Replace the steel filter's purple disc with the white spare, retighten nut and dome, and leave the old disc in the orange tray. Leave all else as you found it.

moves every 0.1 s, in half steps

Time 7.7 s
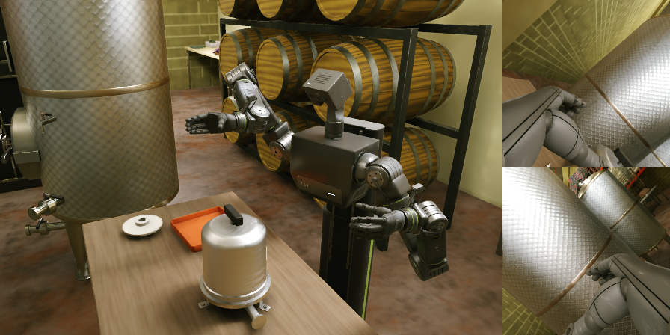C522 R467578519465497406406494535081t513490603i518589604m503590605r489590602l476588586e490564622 L566622468407492535535505594080t513510603i518411604m503411605r489410602l476412586e638690511

R501498503 L501498503
R501496503 L501496503
R501488503e498490499 L501488503e500490500
R499476504e498478499 L501476503e500478500
R499462504e498462499 L501462503e499464502
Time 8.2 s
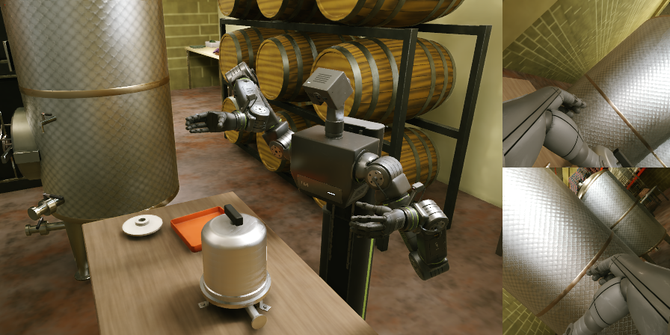C522 R467577519465497406406494535081t513490603i518589604m503590605r489590602l476588586e490563622 L566620468407492535535505594080t513510603i518411604m503411605r489410602l476412586e638688511

R501450506e500452500 L501450503e500452500
R502440504e502446501 L499438504e502442494
R501434503e502444501 L501434503e501438491
R501434503e502444501 L501432503e501438491
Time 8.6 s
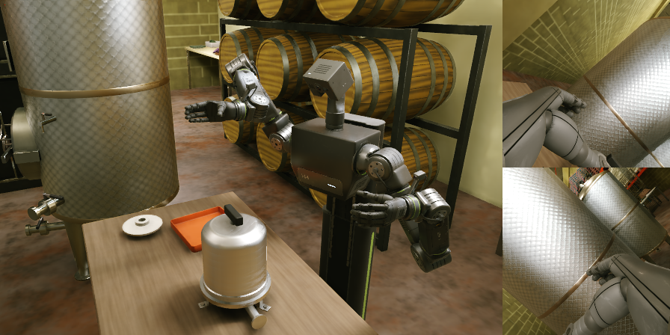C522 R467568519465497406406494535081t513490603i518589604m503590605r489590602l476588586e491555622 L566612468407492535535505594080t513510603i518411604m503411605r489410602l476412586e639680510

R501436503e500444500 L501438503e501440496
R501440503e500444500 L501440503e501442498
R499444504e498444499 L499444504e499446502
R499444504e498444499 L499444504e499444502
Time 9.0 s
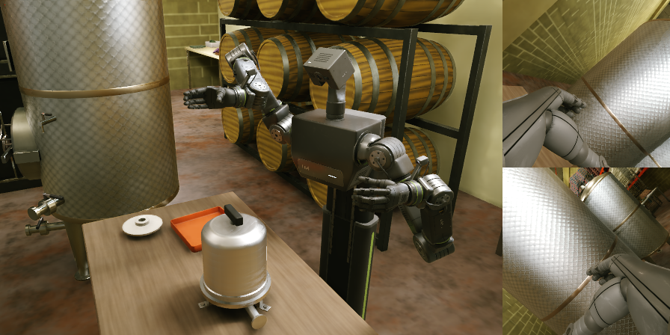C522 R467558519465497406406494535081t513490603i518589604m503590605r489590602l476588586e491546622 L566602468407492535535505594080t513510603i518411604m503411605r489410602l476412586e639670509

R501442506e498444499 L501442503e500444500
R502444504e499444497 L501444503e500444500
R502444504e501444498 L501442503e500444500
R501442503e501444498 L502442504e500444500
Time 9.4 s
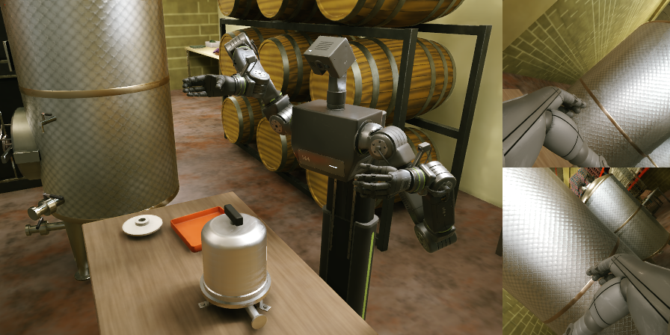C522 R467549519465497406406494535081t513490603i518589604m503590605r489590602l476588586e491537622 L566593468407492535535505594080t513510603i518411604m503411605r489410602l476412586e639661509

R501442503e500444500 L502440504e500444500
R501442503e498444499 L501442503e500444500
R499444504e498444499 L499444504e499444502
R499444504e498444499 L499444504e499444502
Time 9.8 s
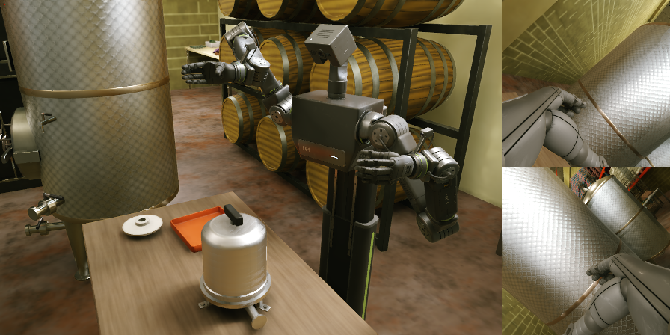C522 R467540519465497406406494535081t513490603i518589604m503590605r489590602l476588586e491528622 L566584468407492535535505594080t513510603i518411604m503411605r489410602l476412586e639652509

R499442504e500444500 L499442504e500444500
R502442504e501444498 L501442503e500444500
R502442504e499444497 L501442503e500444500
R502448504e498444496 L501448503e498446503
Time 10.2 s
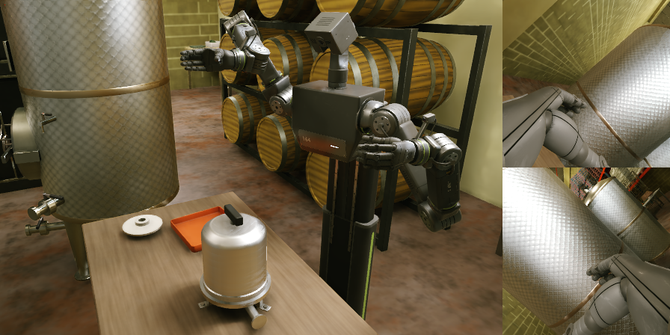C522 R467531519465497406406494535081t513490603i518589604m503590605r489590602l476588586e491518622 L566575468407492535535505594080t513510603i518411604m503411605r489410602l476412586e639643509

R501458503e496446495 L501456503e497452512
R499470504e498460496 L501468503e498466511
hold
R499492504
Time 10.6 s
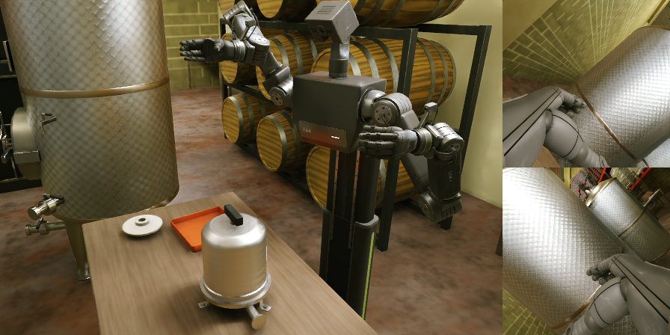C522 R467525519466497406406494535081t513490603i518589604m503590605r489590602l476588586e490511622 L566569468407492535535505594080t513510603i518411604m503411605r489410602l476412586e638637511

hold
hold
hold
hold
Ri499500500m500493500r500498500
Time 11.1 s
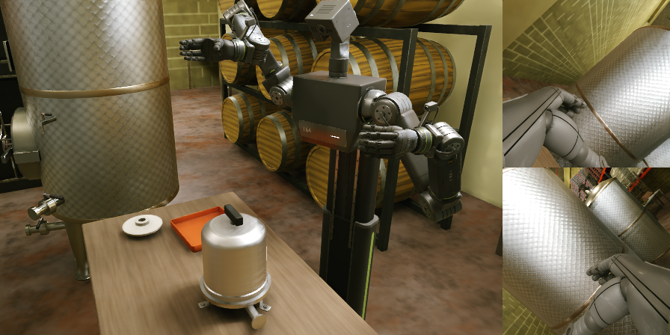C522 R467525519465497406406494535081t513490603i518589604m503590605r489590602l476588586e490511622 L566569468407492535535505594080t513510603i518411604m503411605r489410602l476412586e638637511

Ri497500500m500474495r500479500l501492504
Ri496500500m501455478r501453487l503466504
Ri496500500m502456461r502449465l506447487
Rm501473463r502465454l505455465
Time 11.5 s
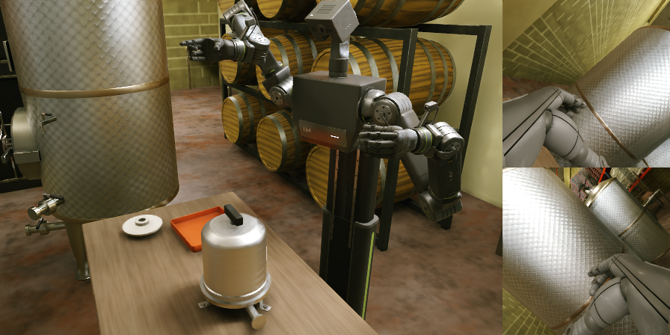C522 R467525519465497406406494535065t513490603i514589604m504546586r490546591l479555590e490511622 L566569468407492535535505594080t513510603i518411604m503411605r489410602l476412586e638637511

Rr501489468l503477462
Rr501499485l500496475
Rr500500496l500500493
Rr500500498l501500498 L498500506498500499500t500497501i500503501m500503500r500503500l500502501
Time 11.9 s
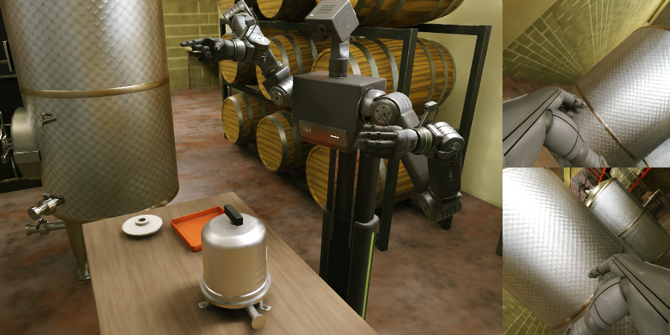C522 R467525519465497406406494535060t513489603i513588604m505537563r492534557l482532552e490511622 L566569468407492535535505594080t513510603i518411604m503411605r489410602l476412586e638637511

Rm500500499r500500498l501500498 L487506508496502495500t500494502m500502500r500504500l500503502
L469516513492506490500t500477504i500512503m500507501r500504500
L442530518485512483500t500497501i500502501m500501500
L418544524480518476500t500484502i500509502m500506500
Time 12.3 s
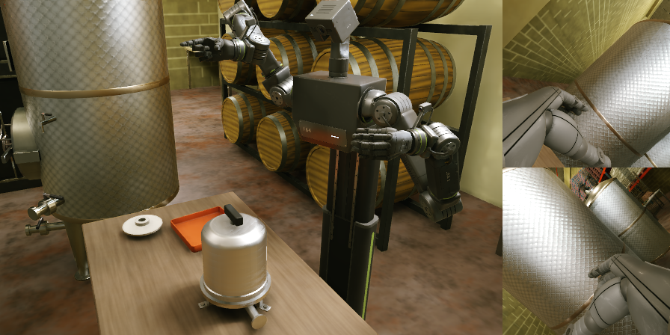C522 R467525519465497406406494535060t513489603i513588604m505537562r492534555l482532550e490511622 L562571469407497538537507593066t513496607i518419607m503415606r490414602l476415587e638636510

L401552527474520470500t500510498i500496499m500499500
L394558531472522466500m500499500
L391560532470522465500
L390562534470524465500
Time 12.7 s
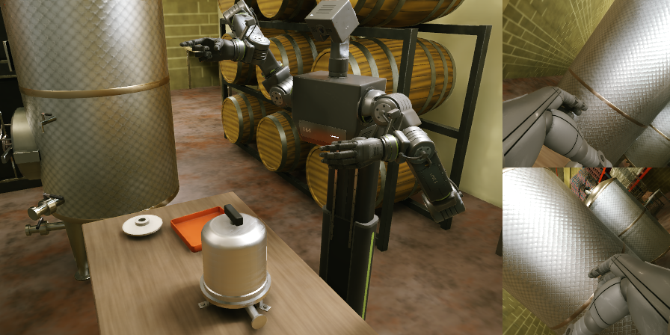C522 R467525519465497406406494535060t513489603i513588604m505537562r492534555l482532550e490511622 L546581474414518547550512586077t513505605i518416606m503415606r489414602l476415588e637632503

L388562532470524465500e456466436
L387562534470524465500e442468436
L387562534470522465500e425470439
L386560536470522465500e412474445
